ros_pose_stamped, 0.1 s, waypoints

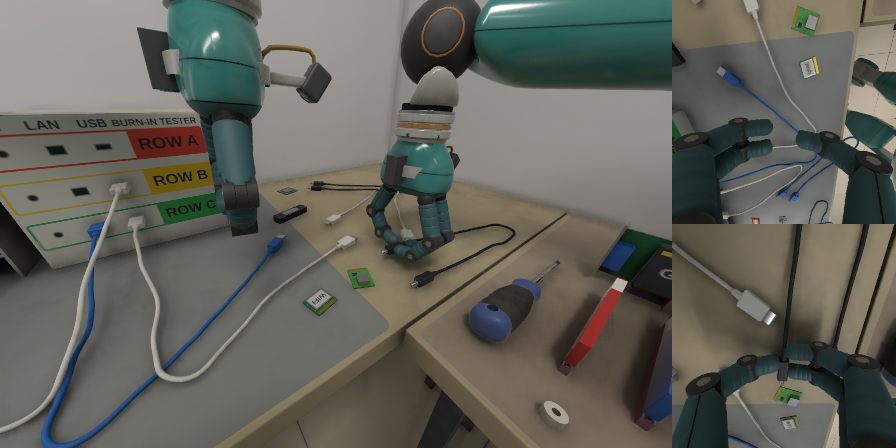R 456 -88 12, -5 5 -100, -80 -60 1, 5, tips 0 -13 129, 12 10 130, -12 10 131. L 381 89 100, -3 7 -100, -91 -42 0, 22, tips 0 20 129, 12 -19 130, -12 -19 130. Base. Head 0 29. Camera 194 0 197, 88 0 -48, 0 -100 0
right_pose: {position: {x: 0.4563, y: -0.0882, z: 0.0122}, orientation: {x: -0.893, y: 0.448, z: 0.033, w: 0.010}}
right_gripper: {position: 0.0050}
right_thumb: {thumb_x: 0.0000, thumb_y: -0.0125, thumb_z: 0.1293}
right_index: {index_x: 0.0115, index_y: 0.0095, index_z: 0.1298}
right_middle: {middle_x: -0.0115, middle_y: 0.0096, middle_z: 0.1312}
left_pose: {position: {x: 0.3808, y: 0.0894, z: 0.0998}, orientation: {x: -0.843, y: 0.536, z: 0.030, w: 0.022}}
left_gripper: {position: 0.0219}
left_thumb: {thumb_x: 0.0000, thumb_y: 0.0203, thumb_z: 0.1294}
left_index: {index_x: 0.0115, index_y: -0.0187, index_z: 0.1303}
left_middle: {middle_x: -0.0115, middle_y: -0.0187, middle_z: 0.1302}
base: {forward: 0.0000, left: 0.0000, turn_left: 0.000}
head: {pan: 0.001, tilt: 0.499}

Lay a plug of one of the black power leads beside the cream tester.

right_pose: {position: {x: 0.4892, y: -0.0875, z: 0.0399}, orientation: {x: -0.895, y: 0.445, z: 0.034, w: 0.009}}
right_gripper: {position: 0.0000}
right_thumb: {thumb_x: 0.0000, thumb_y: -0.0041, thumb_z: 0.1244}
right_index: {index_x: 0.0115, index_y: 0.0046, index_z: 0.1273}
right_middle: {middle_x: -0.0115, middle_y: 0.0014, middle_z: 0.1268}
left_pose: {position: {x: 0.3919, y: 0.0203, z: 0.0962}, orientation: {x: -0.843, y: 0.536, z: 0.029, w: 0.023}}
left_gripper: {position: 0.0222}
left_thumb: {thumb_x: 0.0000, thumb_y: 0.0206, thumb_z: 0.1295}
left_index: {index_x: 0.0115, index_y: -0.0190, index_z: 0.1304}
left_middle: {middle_x: -0.0115, middle_y: -0.0191, middle_z: 0.1301}
base: {forward: -0.0002, left: 0.0003, turn_left: 0.000}
head: {pan: -0.001, tilt: 0.499}
